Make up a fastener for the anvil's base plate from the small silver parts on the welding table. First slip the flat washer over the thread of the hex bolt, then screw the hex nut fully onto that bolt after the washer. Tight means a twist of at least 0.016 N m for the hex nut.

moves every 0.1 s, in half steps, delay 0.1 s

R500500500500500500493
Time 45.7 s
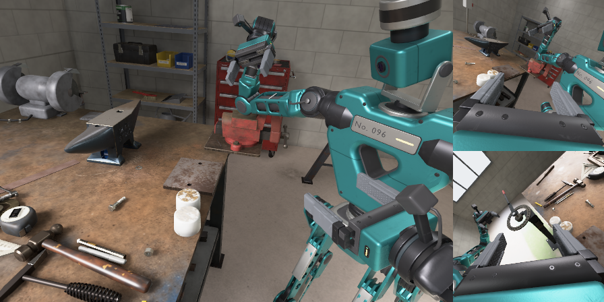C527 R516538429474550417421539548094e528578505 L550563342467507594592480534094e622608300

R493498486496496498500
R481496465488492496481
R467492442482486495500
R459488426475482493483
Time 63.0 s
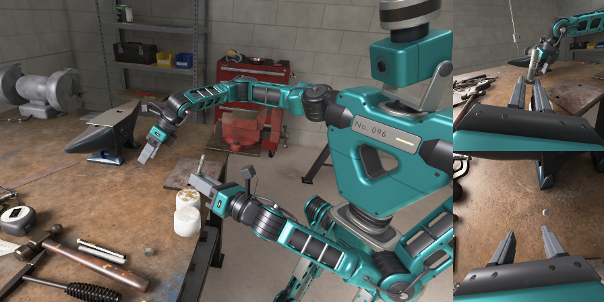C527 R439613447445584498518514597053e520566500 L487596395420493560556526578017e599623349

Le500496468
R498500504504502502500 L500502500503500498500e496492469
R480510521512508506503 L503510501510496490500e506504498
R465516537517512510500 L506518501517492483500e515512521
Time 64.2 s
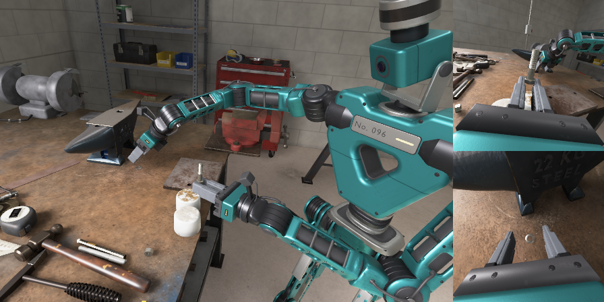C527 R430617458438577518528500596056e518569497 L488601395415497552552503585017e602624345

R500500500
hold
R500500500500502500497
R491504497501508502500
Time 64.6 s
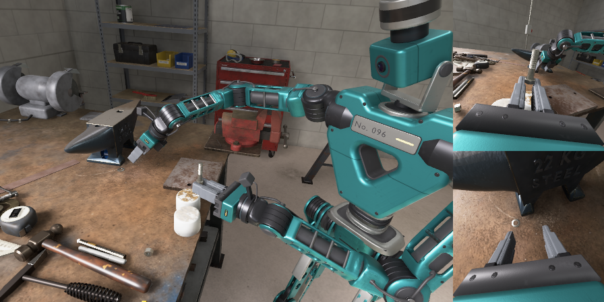C527 R430617458438577518528500596056e518569497 L488601395415497552552503585017e602624345

R477508494502518503500
R468514493503528505500
R463516492503534505490
R462516490505536507500e464520427
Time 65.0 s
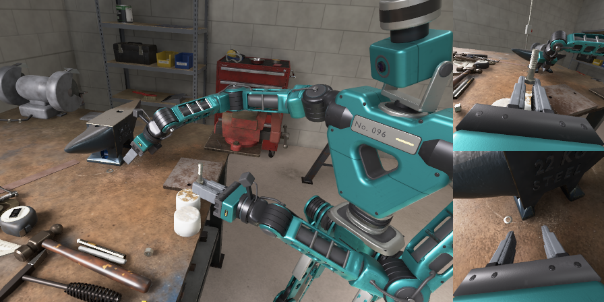C527 R424619457440575529543500590049e512574487 L488601395415497552552503585017e602624345

R462516490505534507494
R465522492503530505500
R473528492503526505500
R485526496502516503500
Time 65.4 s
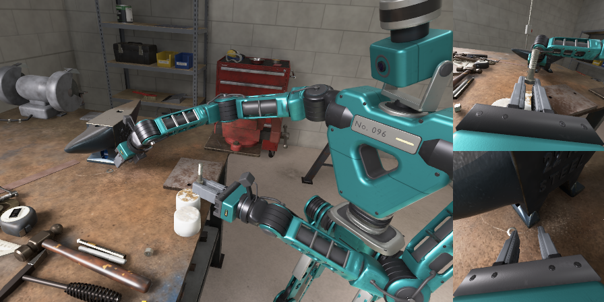C527 R416624455447572545564499577038e505578470 L488601395415497552552503585017e602624345

R496520498
hold
R500506500500500500497
hold
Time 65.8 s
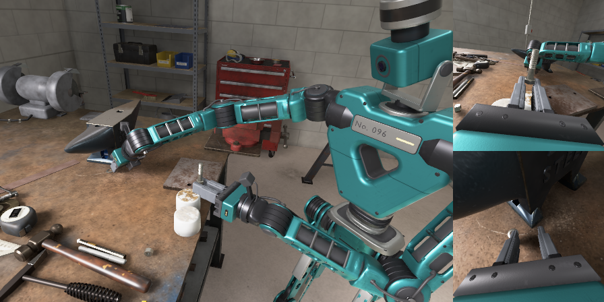C527 R415626455448571548568500574038e505579468 L488601395415497552552503585017e602624345

hold
hold
hold
R498494497499496498500
R495486493499492498500
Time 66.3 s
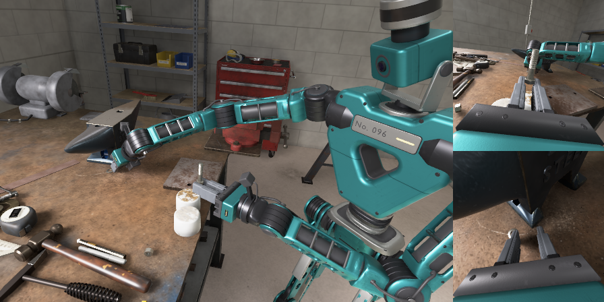C527 R415626454448571547567500574035e505578468 L488601395415497552552503585017e602624345

R492484491500486500500
R490492490500480500500
R488500489500478500500
R486502490500476500500
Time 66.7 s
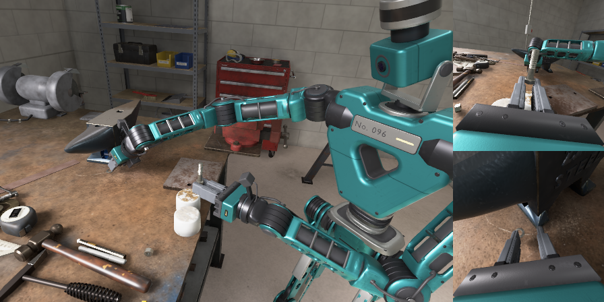C527 R413624452442571540557500582035e505578471 L488601395415497552552503585017e602624345

R489500491500476500500
R487498492498478501500
R476504497498484501500
R466510504500490500500
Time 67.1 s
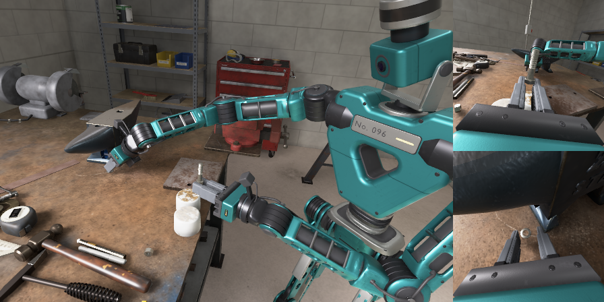C527 R409624451436571530543500590035e506577473 L488601395415497552552503585017e602624345

R475512503
R492512498500498500500
R499508498
hold
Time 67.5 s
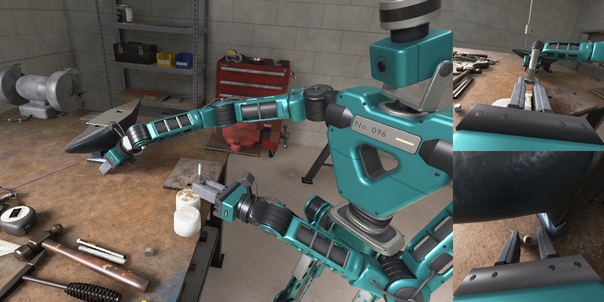C527 R406626451436571529541500591035e505578470 L488601395415497552552503585017e602624345

hold
R500504500500500500465
hold
hold
hold
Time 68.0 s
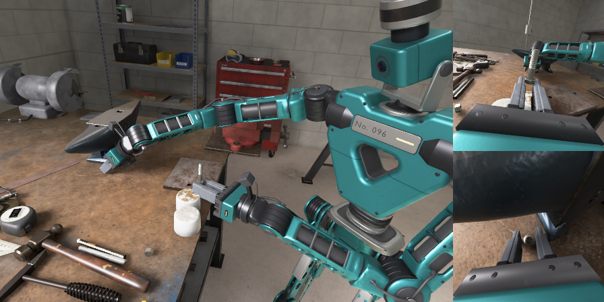C527 R406626451435571529541500591023e505578470 L488601395415497552552503585017e602624345

hold
hold
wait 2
R522486497
R545468491
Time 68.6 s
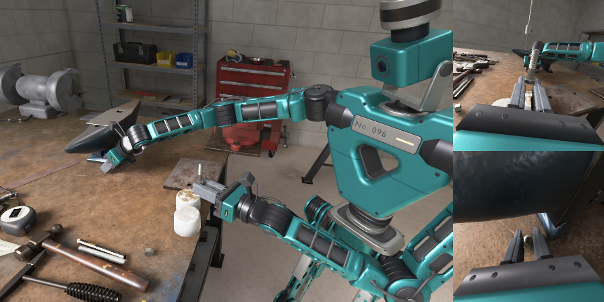C527 R407626451436571529541500591023e506578472 L488601395415497552552503585017e602624345

R563448486500494500500
R573442476500486500500
R572448470500474500500
R567456463500466500500
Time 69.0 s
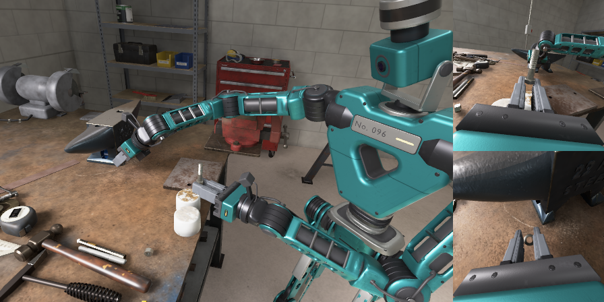C527 R422614445432570521530500595023e511573486 L488601395415497553552503585017e602624345

R563462461500464500500
R561464462500462500500
R560466463502462499500
R560466463500462500500
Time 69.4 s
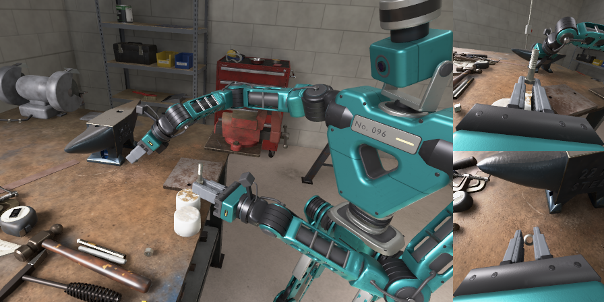C527 R435606437429570502503500600023e516568496 L488601395415497553552503585017e602624345

R559464462501462502500
R559464462501462502500
R557466463500462500500
R558468465500462500500
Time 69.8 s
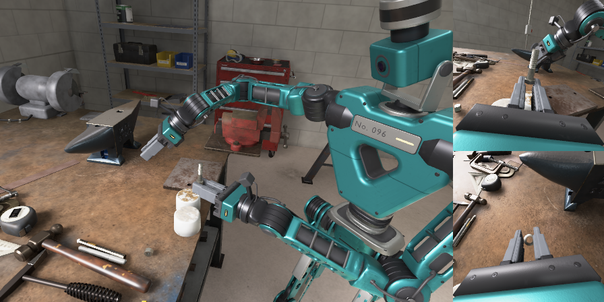C527 R448599428430570483475499597023e522563502 L488601395415497552552503585017e602624345

R558466465500462500500
R560466463500462500500
R560468463500462500500
R559468466501462502500
